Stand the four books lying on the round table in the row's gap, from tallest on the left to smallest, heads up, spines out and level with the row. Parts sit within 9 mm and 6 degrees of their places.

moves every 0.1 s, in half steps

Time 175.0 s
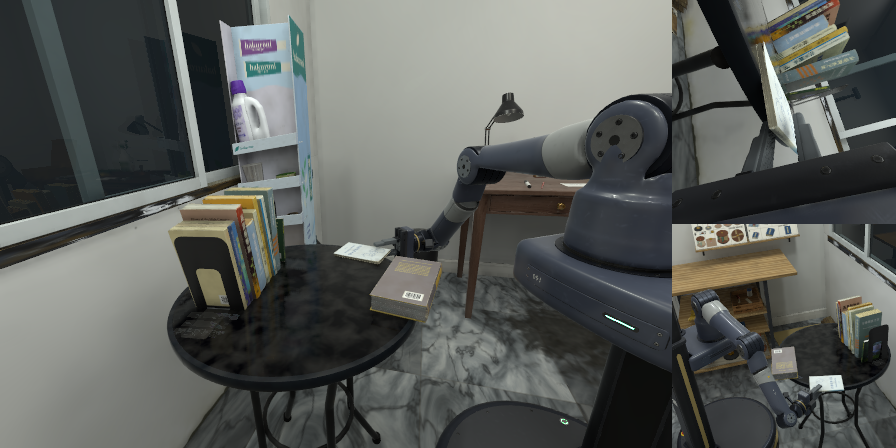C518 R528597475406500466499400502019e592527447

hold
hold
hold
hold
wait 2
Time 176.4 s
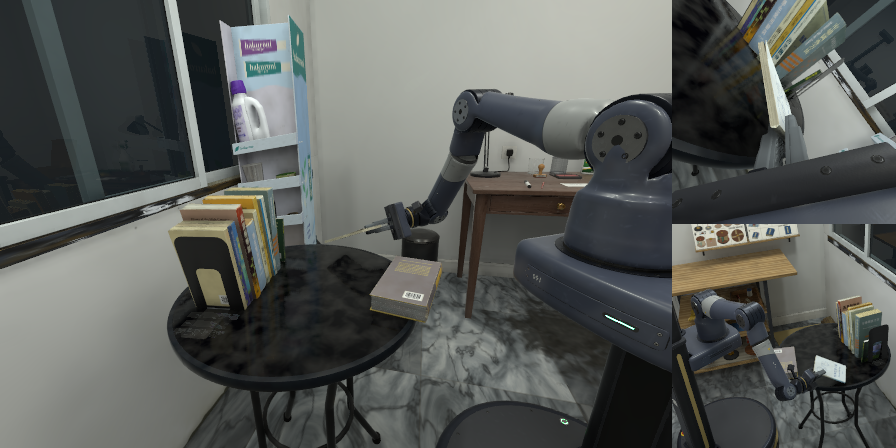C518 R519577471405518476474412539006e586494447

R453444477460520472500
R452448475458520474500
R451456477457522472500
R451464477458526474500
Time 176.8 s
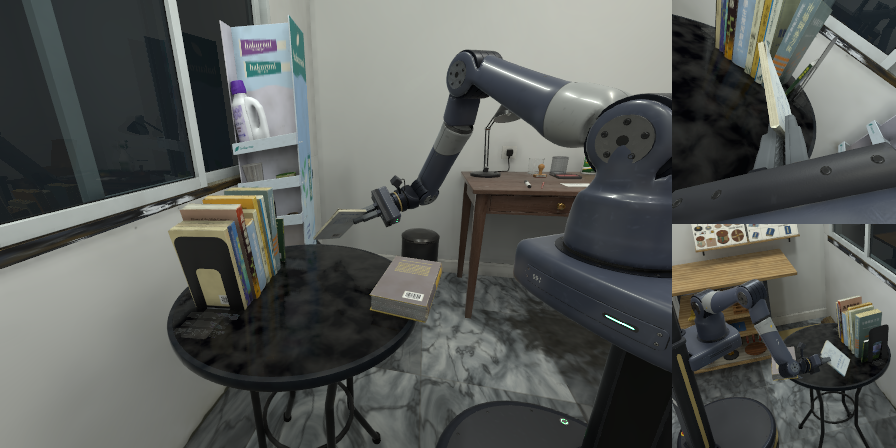C518 R509567467407533484466435568006e579475440

R449470475457528475500
R451480474455530476500
R451488474455532476500
R448494473455534476500
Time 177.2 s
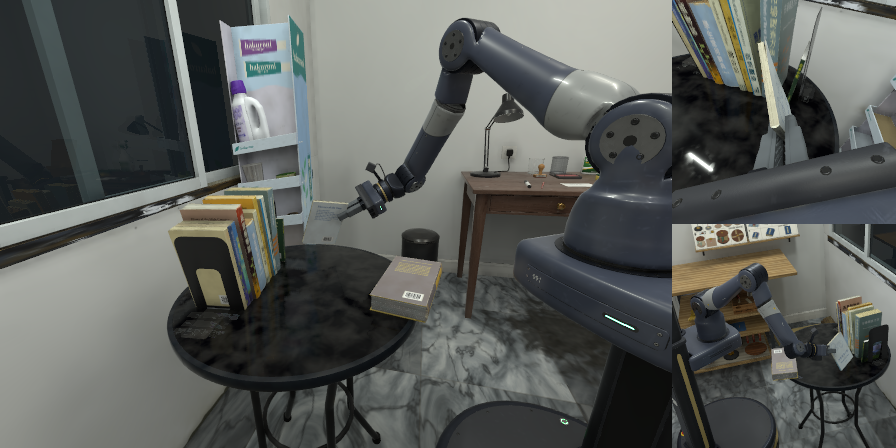C518 R498564462412547493476468592006e571463430

R448498476456536477500
R449500478456538477500
R453500483459540481500
R457500489463538483500
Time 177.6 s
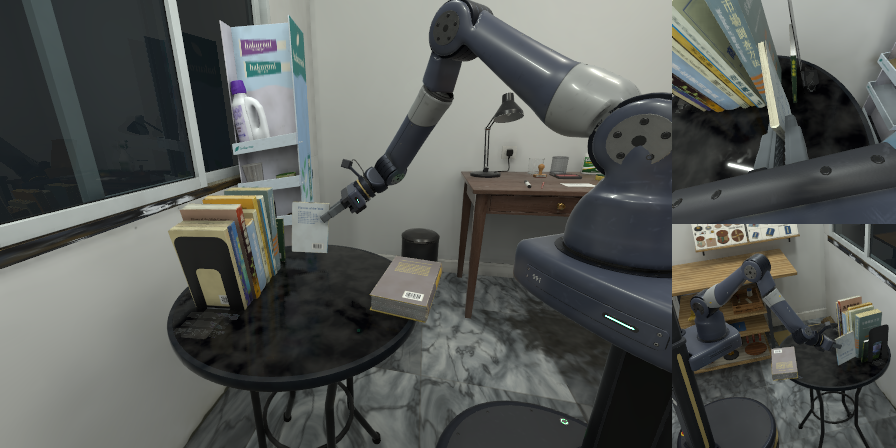C518 R487565458420560501502501600006e563458421

R466500495471530487500
R477498499481520491500
R487498499489512495500
hold
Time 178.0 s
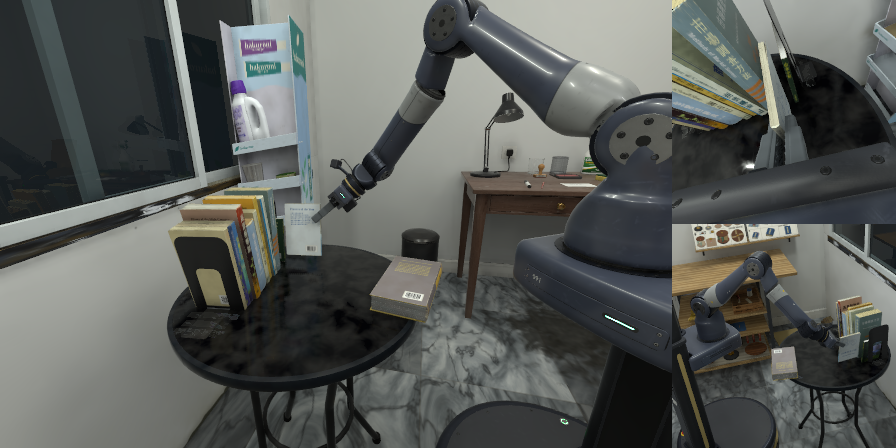C518 R483565458424565504516513598006e559457418

hold
hold
R483498500
R464498504
R448498506
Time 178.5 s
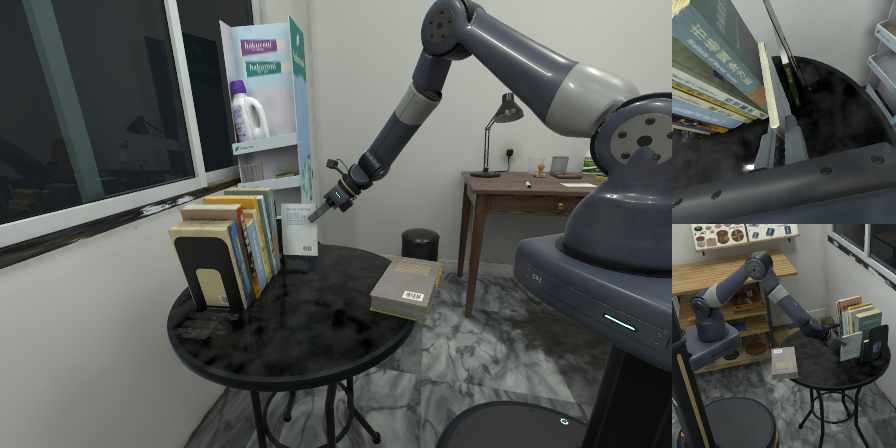C518 R479565458424565503515513598006e557458417

R441498508
R437498509
R441500508
R458512506
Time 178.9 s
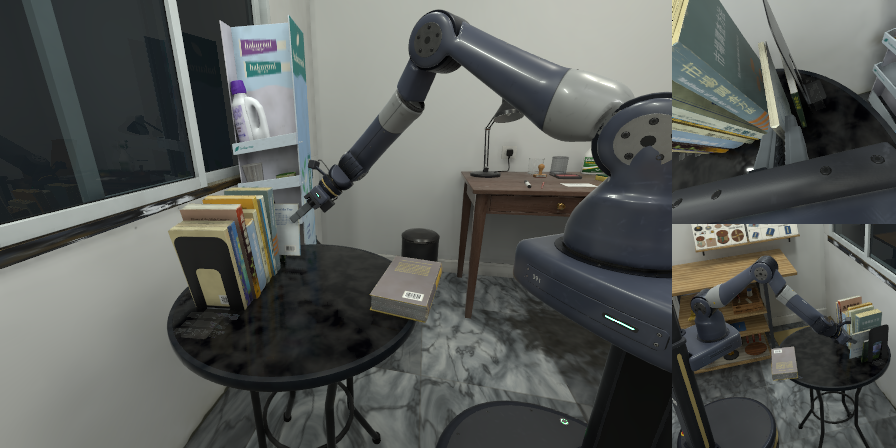C518 R467565460424565503515513598006e551465417

R476524505
R491524509
R499514513
R504506509
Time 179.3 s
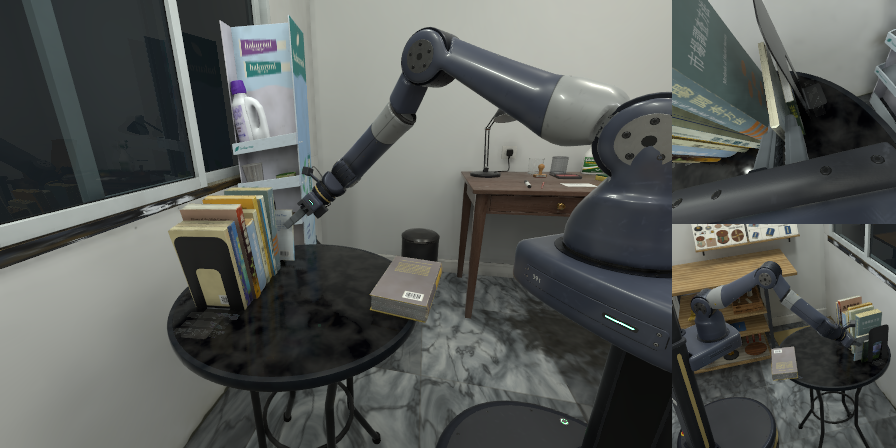C518 R462570462424565504516513598006e548470418

hold
R502498499
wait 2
R502502499
R502508499
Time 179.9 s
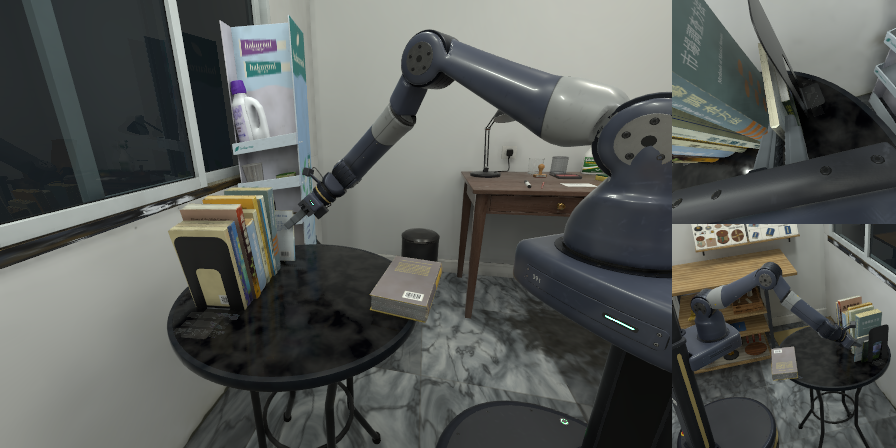C518 R463571463424565504516513598006e548471419

R502510499
R502508499
R502508499
R502498499
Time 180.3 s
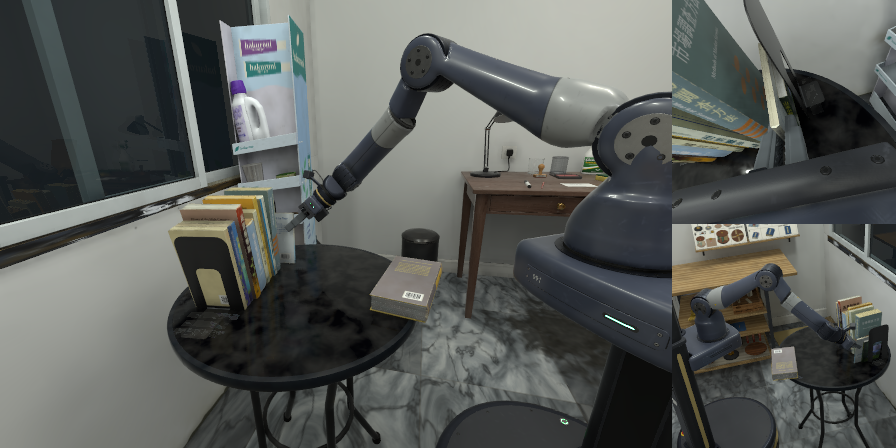C518 R463573463424565504516513598006e548472419

hold
hold
hold
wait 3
R500498500500498500513
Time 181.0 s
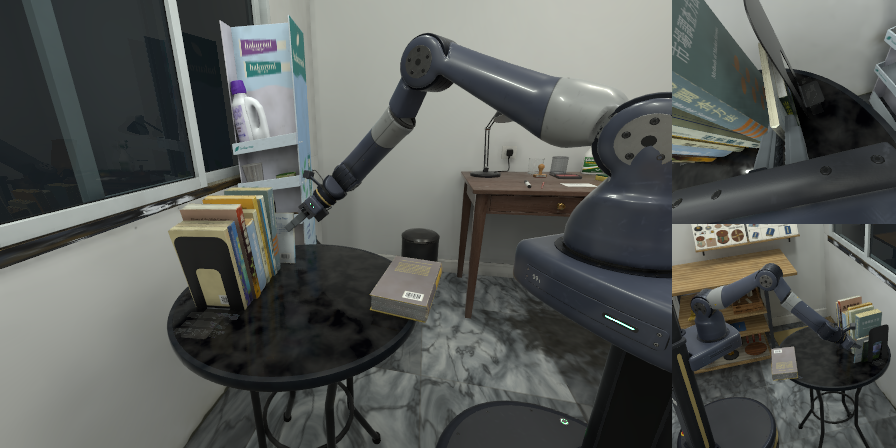C518 R463573463424565504516513598006e548472419

hold
hold
hold
hold
hold
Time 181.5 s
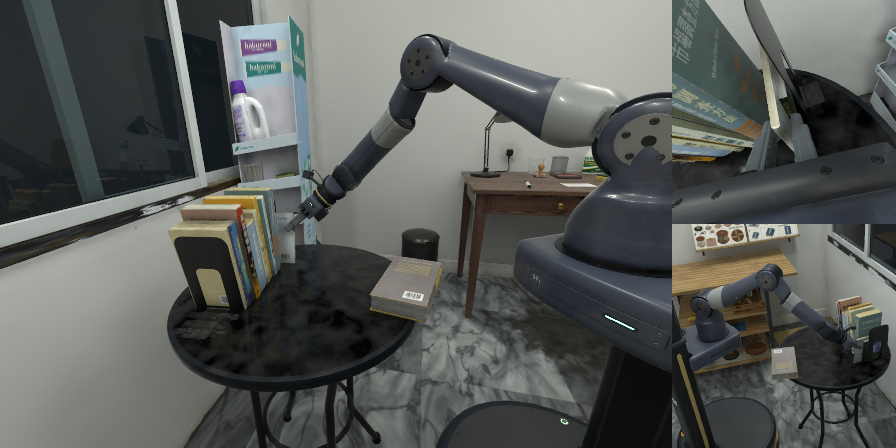C518 R463573463424565503515513598019e548472419

R516500495503502500500
R534508492504502499500
R545522490512500499500
R543538488518500497493
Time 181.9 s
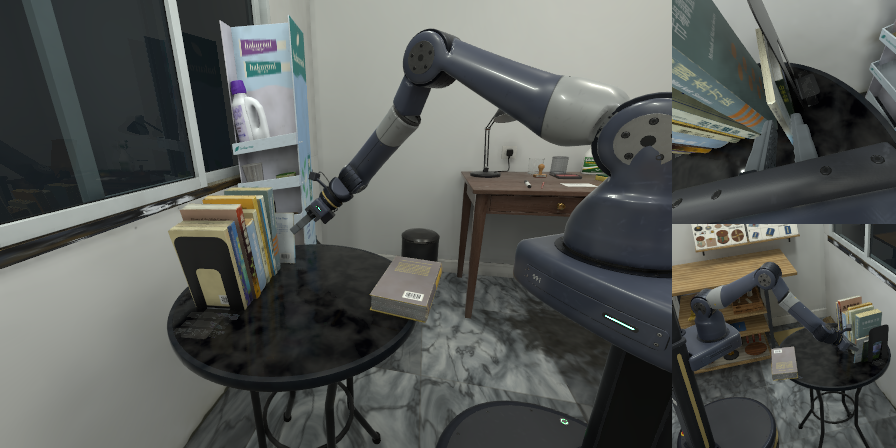C518 R468575462424565506515508598019e550470419

R529540489516500495500
R510536490510500497500
R501522494
hold
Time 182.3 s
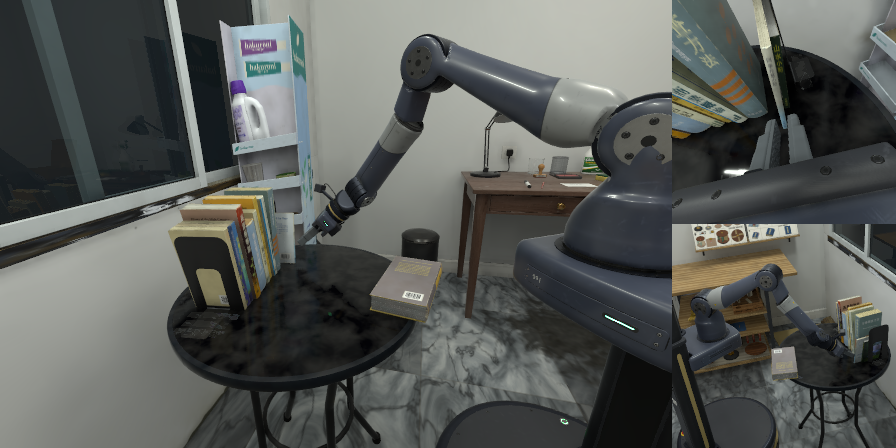C518 R472583460426566511515500599012e548473420

hold
R502498499500500500488
hold
hold
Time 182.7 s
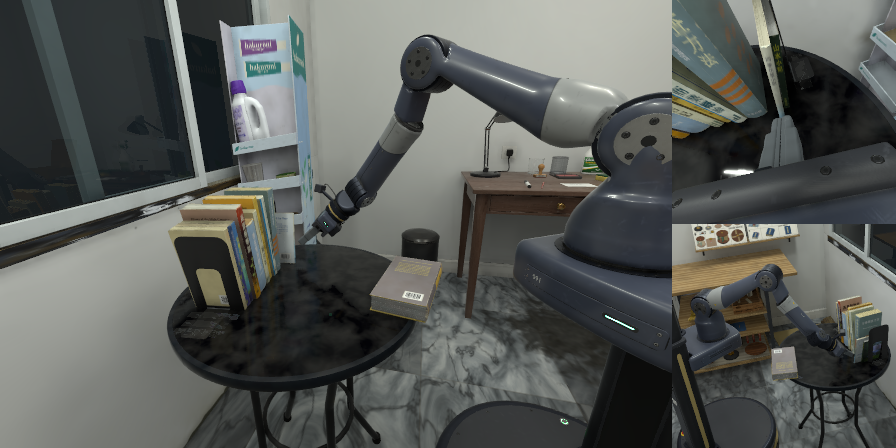C518 R472583460426566511515500599000e548473420

hold
R500498500
R488498501
R477498502
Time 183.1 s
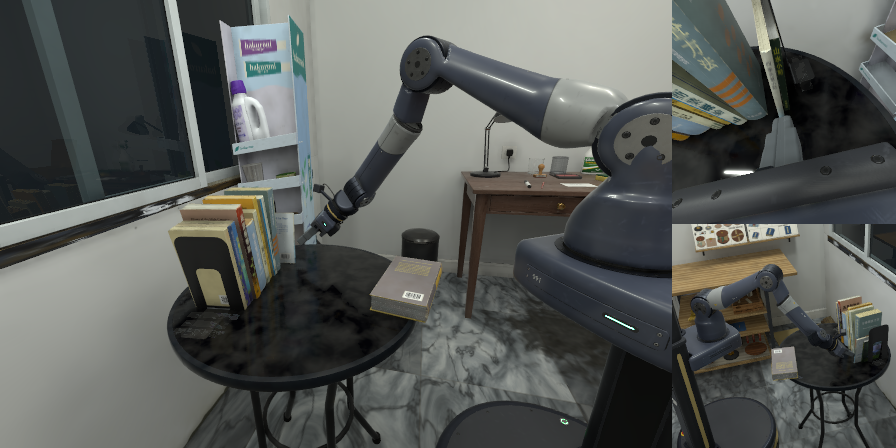C518 R470582460426566511515500599000e548473419

R471498504
R471498504
R472498503
R474498502
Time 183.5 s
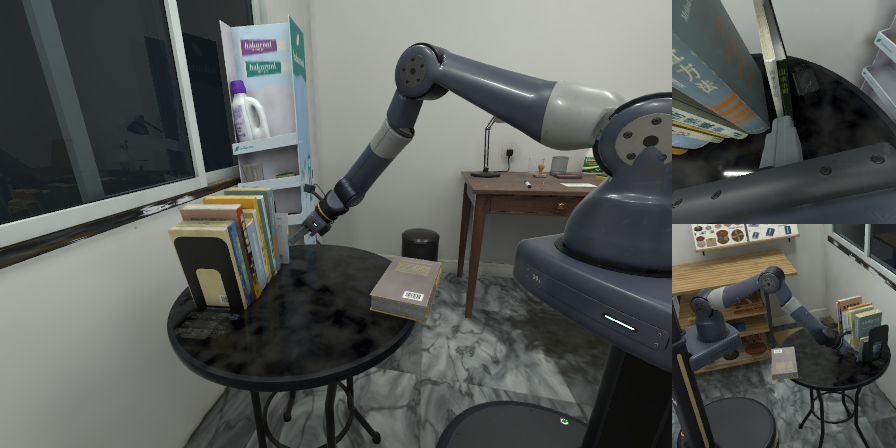C518 R464583461426566511515500599000e545476419

R480498503
R482498503
R488496501
hold
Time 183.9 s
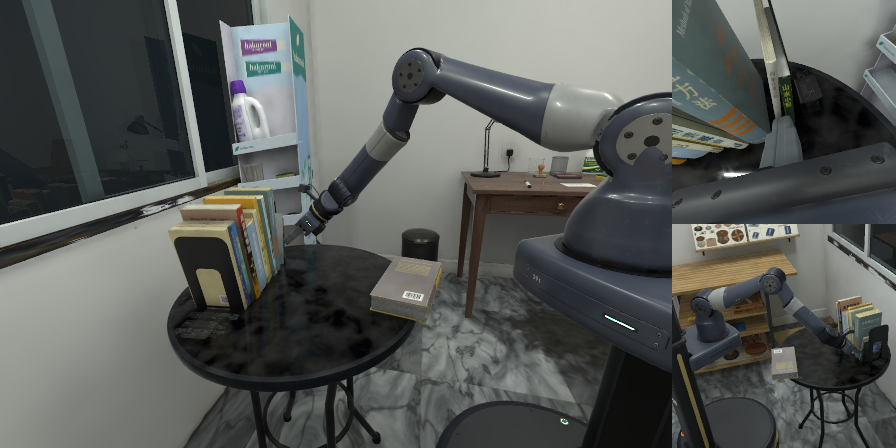C518 R460582462426566512515500599000e544478418

hold
hold
R521496495
R546494491496502498500
R576484492489504498500
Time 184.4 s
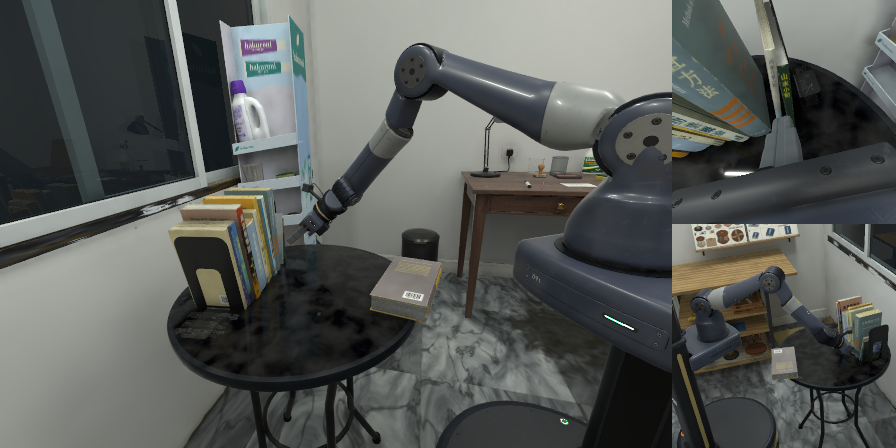C518 R465582461426566511516501599000e546475418

R598478492483504497540
R612474500477504499540
R614474511474506504540
R611478533471504511540
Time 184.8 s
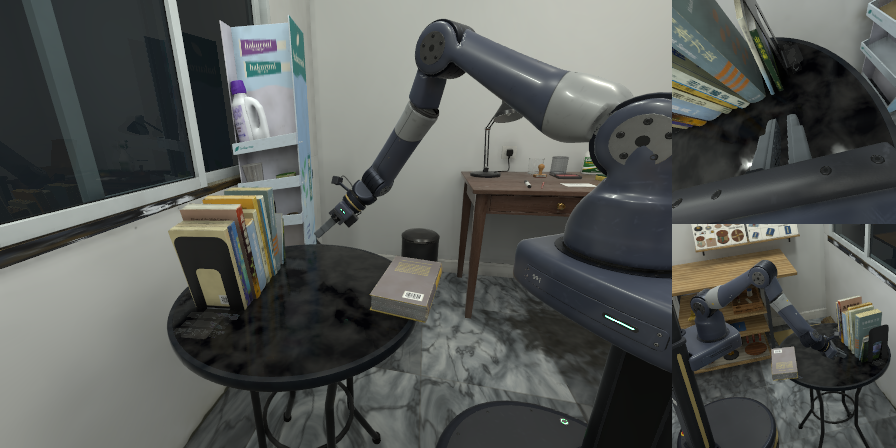C518 R487577461426567504520517597015e558465423

R600484546472502516540
R602496537469500515540
R606506516465500513540
R607514491464502512532
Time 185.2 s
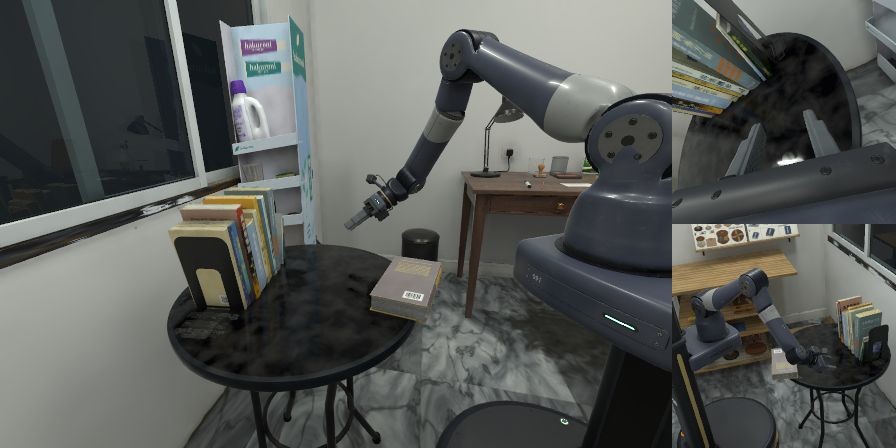C518 R509575468419558490518541589051e574468434

R608520468461504508500
R600522454462506506500
R598524448462508506500
R593524444464510504500
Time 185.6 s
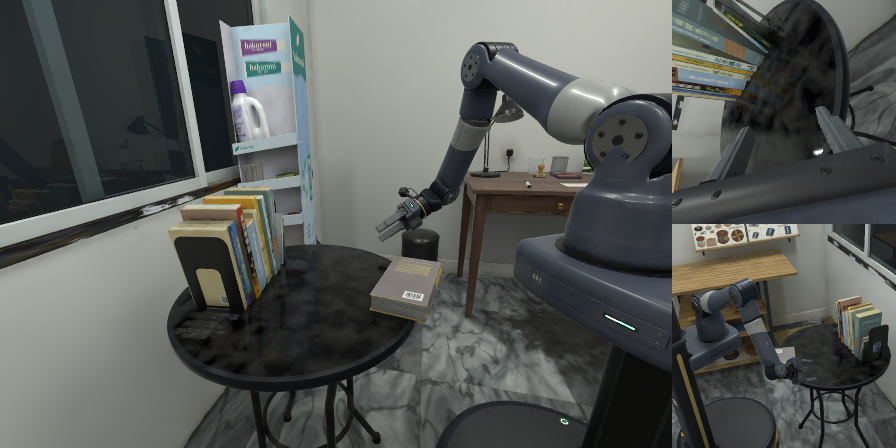C518 R532580460415548479519565573074e589472441

R592524440462512506500
R587524439462514506500
R585524440461516508500
R582522440461518511500
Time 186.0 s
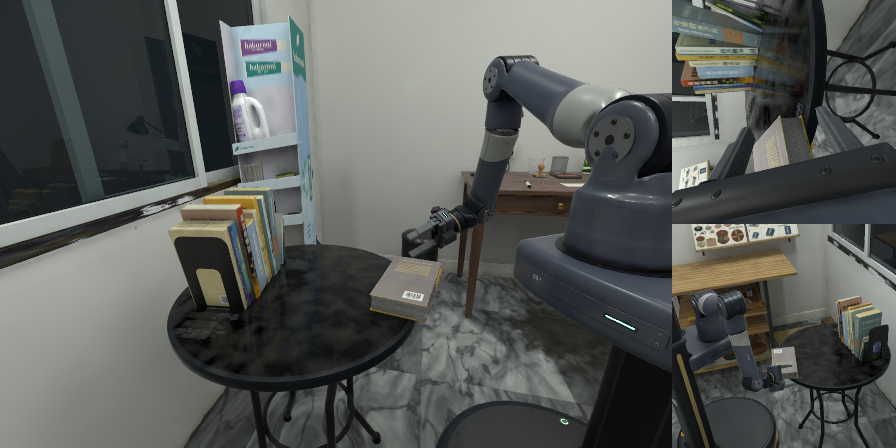C518 R551585447410537477522585548074e604479446

R578522438461518514500
R571522438460520517500
R563520437460518520500
R542518432461512524500
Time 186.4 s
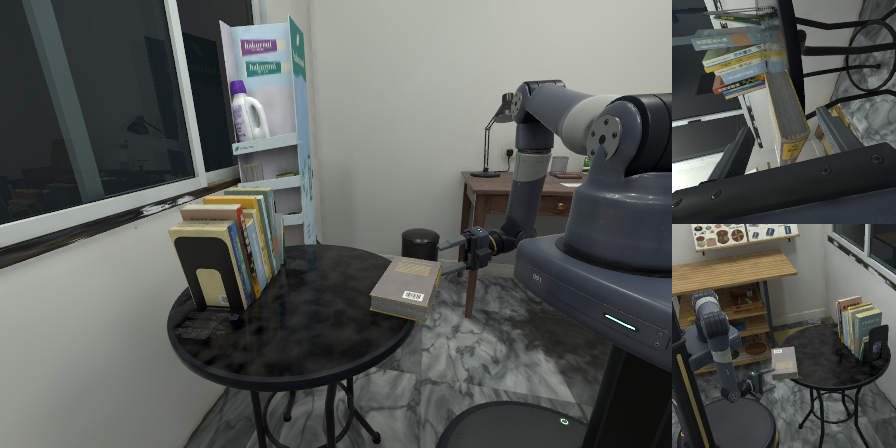C518 R567589433403519482515597517074e624493448

R519516431466504528500
R492510449477494522500
R476504471491486511500
R479502485498488504500
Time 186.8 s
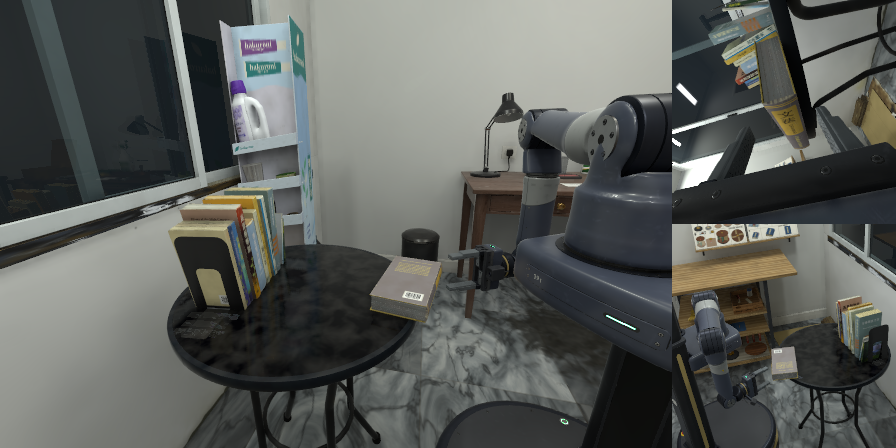C518 R568591423402500480501600500074e627507448

hold
hold
hold
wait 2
R497500500
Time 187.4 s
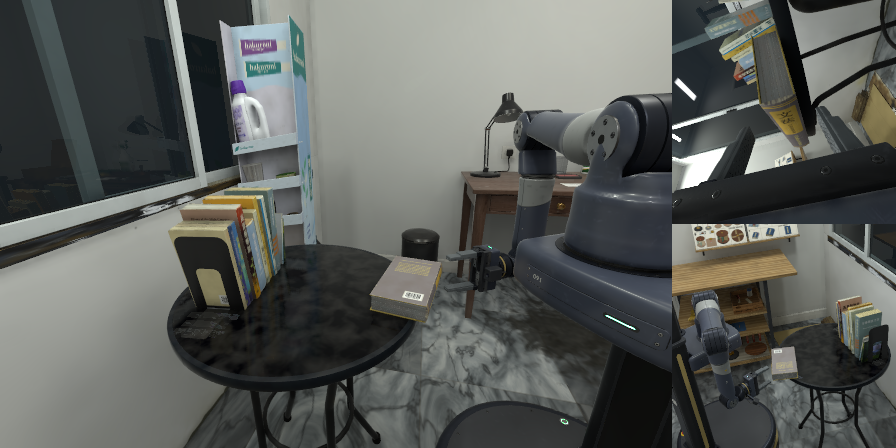C518 R566591422403499476500600499074e626507449

hold
hold
hold
R481500494
R460500490
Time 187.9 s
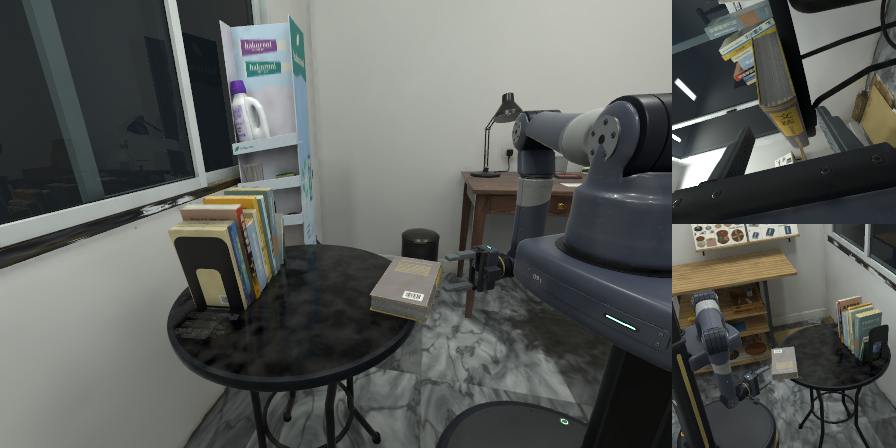C518 R565591422403499476500600499074e624507449

R449500488500498500500
R446500487500498500482
R449500488
R455500489
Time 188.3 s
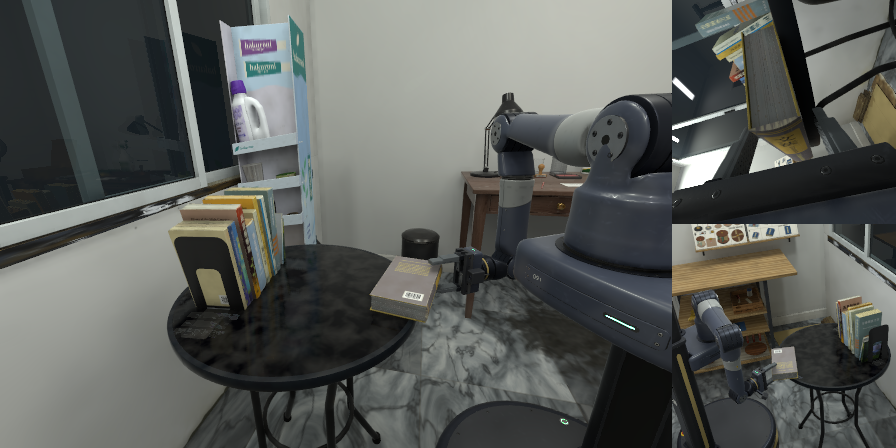C518 R553591419403500475500600499062e611508450

R475498493
hold
hold
R499500498500500500468
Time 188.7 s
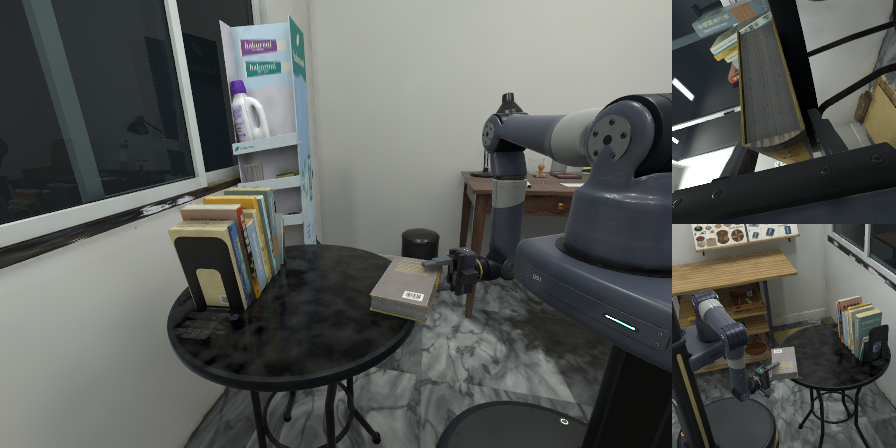C518 R550591419403500475500600499056e607508450

hold
hold
hold
hold
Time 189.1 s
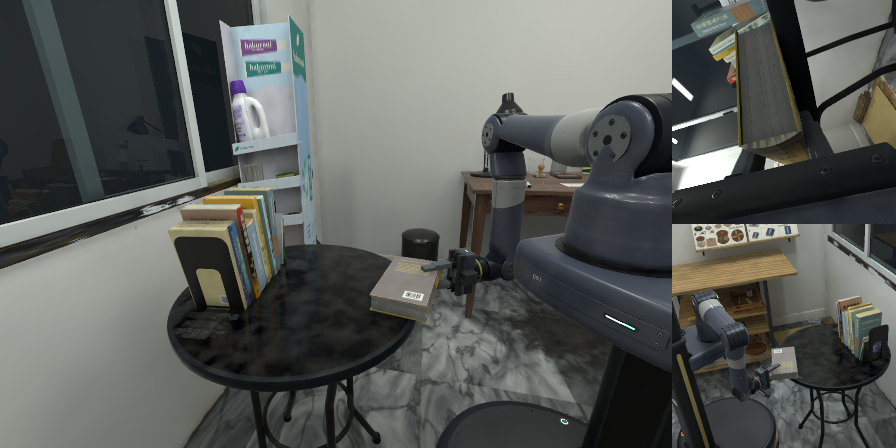C518 R550591419403500475500600499039e607508450

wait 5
R502496499
hold
hold
hold
